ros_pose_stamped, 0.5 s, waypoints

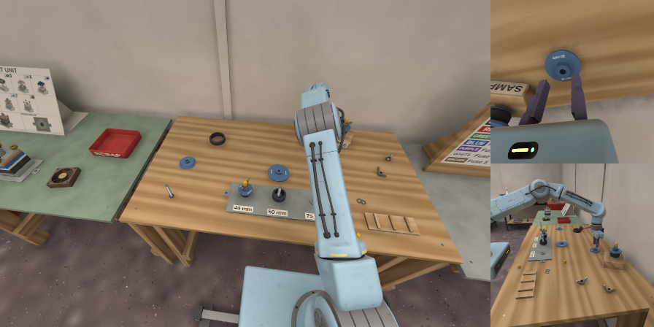R 737 15 52, 0 1 -100, 1 100 1, 36. Base. Camera 17 194 653, 65 8 -76, 12 -99 0
pose: {position: {x: 0.7368, y: 0.0148, z: 0.0521}, orientation: {x: -0.006, y: -1.000, z: -0.007, w: 0.001}}
gripper: {position: 0.0364}
base: {forward: 0.0000, left: 0.0000, turn_left: 0.000}

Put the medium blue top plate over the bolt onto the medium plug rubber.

pose: {position: {x: 0.7360, y: 0.0120, z: 0.0240}, orientation: {x: -0.006, y: -1.000, z: -0.006, w: 0.001}}
base: {forward: 0.0000, left: -0.0002, turn_left: 0.000}
